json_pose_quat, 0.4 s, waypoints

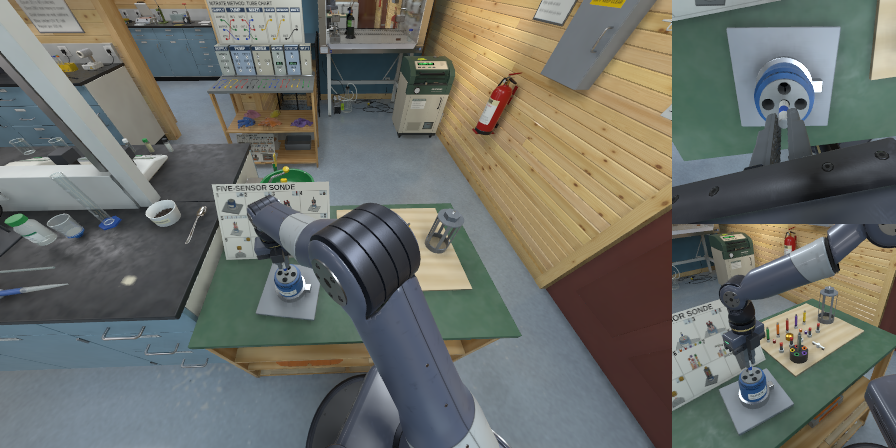R 224 528 179, 0 0 -100, 68 -73 0, 11. Base. Head 33 49. Camera 6 198 774, 56 36 -75, 54 -84 0
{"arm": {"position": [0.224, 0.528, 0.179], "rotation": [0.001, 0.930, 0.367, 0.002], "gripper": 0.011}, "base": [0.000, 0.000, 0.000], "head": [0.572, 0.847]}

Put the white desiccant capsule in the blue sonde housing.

{"arm": {"position": [0.223, 0.527, 0.168], "gripper": 0.000}, "head": [0.570, 0.847]}
